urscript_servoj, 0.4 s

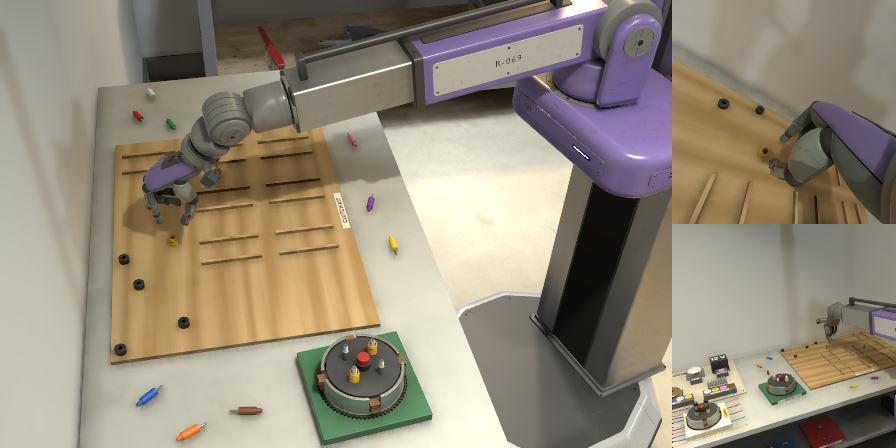R joints 9 83 174 -16 -49 28, 795 -149 923, 0 0 -100, 86 -50 0, 12, tips 15 26 122, 16 69 122, 7 37 86, -8 32 78, -18 32 70. Torso joints 705. Base. Camera 997 916 1847, -32 -67 -67, -90 43 0
servoj([0.1648, 1.4472, 0.174, -0.2848, -0.8547, 0.4833])
rq_move(223)
set_thumb([0.015, 0.026, 0.122])
set_index([0.016, 0.069, 0.122])
set_middle([0.007, 0.037, 0.086])
set_ring([-0.008, 0.032, 0.078])
set_little([-0.018, 0.032, 0.070])
set_torso([0.705])
set_base([0.000, 0.000, 0.0000])

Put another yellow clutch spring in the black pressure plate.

servoj([0.1633, 1.4437, 0.174, -0.2894, -0.8503, 0.4888])
rq_move(224)
set_thumb([0.015, 0.027, 0.122])
set_middle([0.007, 0.036, 0.086])
set_ring([-0.008, 0.031, 0.078])
set_base([0.000, 0.000, -0.0001])
